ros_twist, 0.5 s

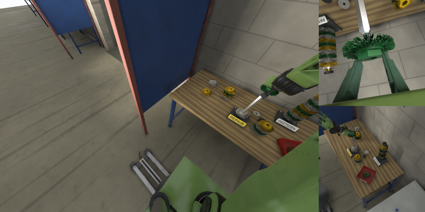R 821 48 343, 77 -5 -63, 6 100 0, 41. Base. Camera -5 244 801, 44 40 -81, 67 -74 0

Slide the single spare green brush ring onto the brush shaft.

twist: {linear: {x: 0.000, y: 0.001, z: -0.111}, angular: {x: 0.00, y: 0.00, z: 0.00}}
gripper: {position: 0.035}
cmd_vel: {linear: {x: 0.000, y: 0.000}, angular: {z: 0.000}}
